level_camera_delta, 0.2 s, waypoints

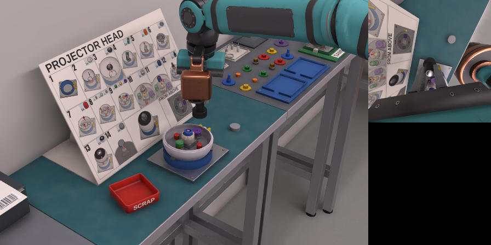R 44 686 1166, 0 100 0, 99 0 -14, 21. Camera 803, 0 55 84, 100 -1 0

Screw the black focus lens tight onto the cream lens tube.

R484474447500461500479
